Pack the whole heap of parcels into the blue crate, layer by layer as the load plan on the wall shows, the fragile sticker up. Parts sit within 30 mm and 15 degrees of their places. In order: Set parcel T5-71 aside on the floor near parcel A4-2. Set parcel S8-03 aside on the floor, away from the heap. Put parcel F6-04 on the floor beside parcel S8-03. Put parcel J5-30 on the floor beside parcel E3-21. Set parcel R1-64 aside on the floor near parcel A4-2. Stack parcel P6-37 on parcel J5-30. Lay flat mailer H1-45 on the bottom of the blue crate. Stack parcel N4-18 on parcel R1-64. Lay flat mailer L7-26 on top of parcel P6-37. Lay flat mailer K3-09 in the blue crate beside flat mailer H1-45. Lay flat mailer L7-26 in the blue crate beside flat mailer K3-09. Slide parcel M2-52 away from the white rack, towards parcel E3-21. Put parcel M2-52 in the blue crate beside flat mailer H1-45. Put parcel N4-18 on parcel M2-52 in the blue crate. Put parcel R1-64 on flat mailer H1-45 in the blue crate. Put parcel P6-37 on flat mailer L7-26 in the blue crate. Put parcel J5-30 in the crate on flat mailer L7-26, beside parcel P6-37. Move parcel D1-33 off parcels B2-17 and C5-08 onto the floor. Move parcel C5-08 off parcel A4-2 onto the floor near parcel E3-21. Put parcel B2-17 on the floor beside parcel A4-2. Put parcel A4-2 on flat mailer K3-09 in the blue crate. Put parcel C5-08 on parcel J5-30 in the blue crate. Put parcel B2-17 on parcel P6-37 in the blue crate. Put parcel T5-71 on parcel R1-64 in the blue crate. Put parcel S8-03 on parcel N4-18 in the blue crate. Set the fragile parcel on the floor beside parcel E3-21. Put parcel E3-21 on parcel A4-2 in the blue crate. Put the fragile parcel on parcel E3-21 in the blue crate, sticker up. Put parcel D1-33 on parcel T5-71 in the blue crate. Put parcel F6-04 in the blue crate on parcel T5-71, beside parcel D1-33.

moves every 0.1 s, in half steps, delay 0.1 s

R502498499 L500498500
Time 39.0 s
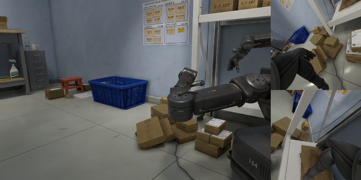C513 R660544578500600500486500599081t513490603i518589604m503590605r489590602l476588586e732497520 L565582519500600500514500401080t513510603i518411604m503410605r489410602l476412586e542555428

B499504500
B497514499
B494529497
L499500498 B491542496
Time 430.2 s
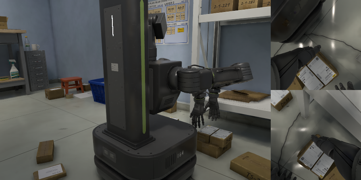C513 R614611552448569450551572547031t558574572i527613589m505621593r482614589l461596577e631536492 L603611545555569547554428544031t558427573i527387589m505379593r482386589l461404579e549536584

B503447518
B502456515
B501466512
B501478508
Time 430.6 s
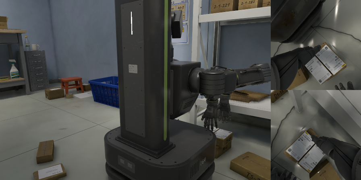C513 R627611542450569448548572550031t558574572i527613589m505621593r482614589l461596577e647536483 L616611535552569550551428547031t558427573i527387589m505379593r482386589l461404579e560536571

B501490504
hold
hold
hold
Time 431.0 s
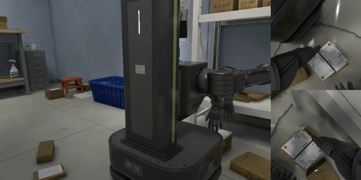C513 R631611540451569447547572551031t558574572i527613589m505621593r482614589l461596577e652536481 L620611532551569551550428548031t558427573i527387589m505379593r482386589l461404579e563536567

hold
R500522500498502501500e495506510 L501522496
R498544501499504503500e491514516 L502546493501502497500
R499558503497504503500e487522523 L501560491501502496500e506552492
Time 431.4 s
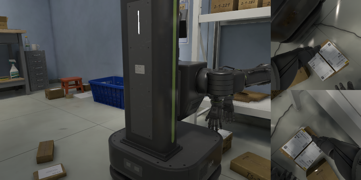C513 R631612540451569447547572551031t558574572i527613589m505621593r482614589l461596577e651537481 L619612532551569551550428548031t558427573i527387589m505379593r482386589l461404579e563536567

R497558505 L501558489503502495500e499564496
R497558505499502503500 L499558492
R499558503 L501558496e494564496
R498556501 L499556498e497554492
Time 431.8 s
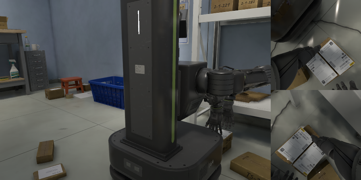C513 R630621541449568447547574549031t558574572i527613589m505621593r482614589l461596577e649540485 L620621531553568551549427547031t558427573i527387589m505379593r482386589l461404579e564544566

R500550500m500500501 L499550498l499497496e491554497
R497536499 L500536500l499498498
R497522499i500498501m500496504r500497503l500498502 L501524502i500503502m500503503r500503502l500501500
R494512494i501500500m500499500r500499501l500499500 L504510505i500504503m500504504r500504503l501504502
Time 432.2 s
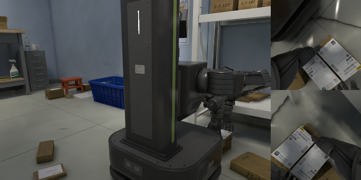C513 R630629541448567447547574548031t558574572i527613589m505621593r482614589l461596577e648545486 L620629531553568551549426546031t558427573i527387589m505379593r482386589l461404578e563552565

R492504490t499501500i500498502m500498501r500497503l500499501 L507504508i500504503m500506505r500505503l501504503
R490500489t497502500i499494504m500494504r501495504l501497503 L510500509i499505504m500505504r500506504l501504502
R490498491t496503499i498491506m500489507r501492506l502494505 L510500509i500501500m500499499r500501501l498494494
Ri499493505m500490507r501493505l502493505 Lt499499500i500502501m500500499r500501501l499494495
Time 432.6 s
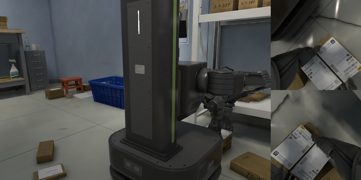C513 R629630540449567447547574549027t557575572i527611591m505618596r482611592l461595579e648546486 L621630532553568551549426546026t558427573i527391592m505385598r482391593l462409583e563554565

Rt497502499i499491506m500489507r501492505 Lt497498499i500505503m500504502r501504503l500498498
Rt497502499i499492505m500490506r501493504l501495503 Lt496497499i499509506m500508505r501508506l501503502
Rt497502499i499494503m500493504 Lt496497499
Rt505496502i499500500m500502499r500500499l501499500 Lt496497499i499509506m500511507r501509505l500502501
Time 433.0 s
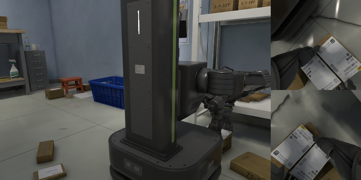C513 R629630540449568447547573549019t553577571i527605595m505612601r483606596l462590582e649545485 L621630531553569550550427547025t555425572i527390591m505384597r483391593l462406580e563554565

Rt506496502i499501499 Lt497498499i499510506m500511506
Rm500501499l501499501 Li499510506r500508504
Rl501497503 Lm499510505r501509505l500500499
Ri499496503m500497501r501496503l501495504 L506496506t499499499
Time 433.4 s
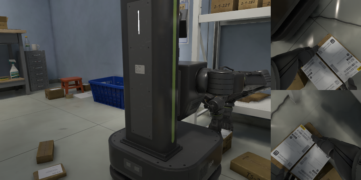C513 R629630540450569448547573550026t557574573i527609592m505616598r482609593l461593579e649545485 L621631532553569550550427547017t551422571i527395594m505389601r483395596l462409583e563554565

R492492494i499495504m500496502l502494504 L506486506i498506504m499507504r501506503l499498498
R492478494i499494504m500496503r501495504l502493505 L506474506i498505503m499506503r500505503l499497497
R492452494i499493505m500495503r501494504l502492505 L506450506i498504503m499505503r500504502l499497497
R492428494m500495503r501494504l502492505 L506426506i499505503l499497497e500448513
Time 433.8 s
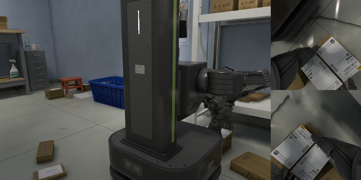C513 R629629540450569448548573550026t558574573i526609592m504615597r482609593l461593580e649545485 L621629531553569550551428547016t551421570i527395595m505389601r483396596l462409583e563553565

R494404494i500493505m500495503r501494504l502492505 L507402508l499498498e501418515
R492390494i500493504r502494504l503492505 L507386508i499507504m500508504r501507504l500499498e507390508
R492382494m500496503e506424485 L507378508i499508504m500509505r501508504l500500499e500388506
R492380494i499493504e500418487 L506376506l500500499e496386501
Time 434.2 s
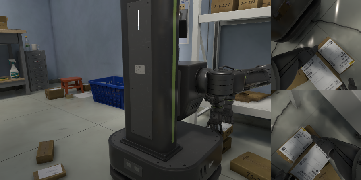C513 R630617540450569448548572550024t558574573i527607594m504613599r482607595l462591582e651537483 L621617531553569549551428547018t551421570i527393594m505388600r483394595l462408582e563543567

R491378492e492406490 L506374506m499509505e492386496
R489372493m500497502l502492504e486400490 L507368508i498507504m499508504r500507504l499499498e487374487
R491366492r501495503e479398488 L507362508r500506503l499498498e481378487
R489362493e477402487 L507360508i498506504m499507504e476376479
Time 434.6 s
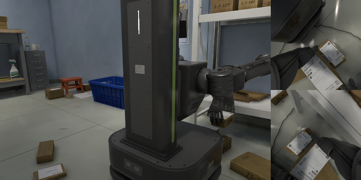C513 R630598540450569448548572550023t558574573i527606594m505613600r483607595l462590582e650523481 L621598531553569549551428547017t551421570i527394594m505389601r483395596l462409583e562526567

R489362493i499493504e470404487 L506358506503498495500i499507504m500508504r501507504l500497497e470380474
R489362493l503493505e462404487 L506358506e466382467
R485366494e458410489 L501362508m500509505l500498498e459388465
R478372497497504503500e455418492 L493370511503500495500i499508505m500510505r501508505l499499498e452402472
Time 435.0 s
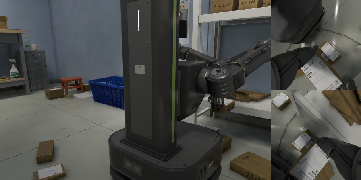C513 R630577540450569448548572550023t558574573i527606594m505613600r483606595l462590582e646507478 L621577532553569549551428547018t551421570i527393593m505388600r483394595l462408582e558507564

R457392504497510503500e450426502 L471390520503506495500r501509505e438418491
R434416512497516503500e451440510 L444412529503512495500e418426508
R410440520495522504500m500498502e451452518 L419436540503520497500i498509505m499510505l500499499e398440528
R391458526496526506500i498493504l503492504e452464527 L398454549503524497500l500499498
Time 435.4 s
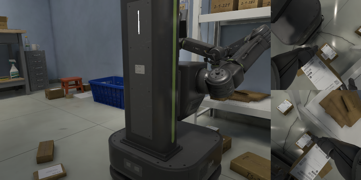C513 R626560541449570450550572549023t558574573i527606594m505613600r483606595l462590582e639495478 L617560533555569547552428546017t551421570i527394594m505388600r483394596l462408582e549493562

R377468531497530505500e457476529 L385466553503526497500e369468550
R371474531497532505500 L379472555503526495500i499508504e357474544
R371478531497532505500m500498501 L382476552503526495500r501508504e355486540
R377480529497530505500 L388476548503526495500i499507504m500509505l499498498e359502539
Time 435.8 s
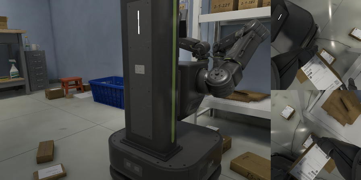C513 R610554546442569457556572541023t558574573i526606594m505613600r483606595l462590582e632490481 L600554540561569539558428538017t551421570i527394594m505389600r483395596l462408582e530487569

R394482523497524505500 L408482541503522497500l499498498e382512533
R417488515497520505500 L432484531503516497500m499508505r501507504l499498497e409508518
R446492508i499493504m500498500l502492504 L461490522e443502506
Lm499509505
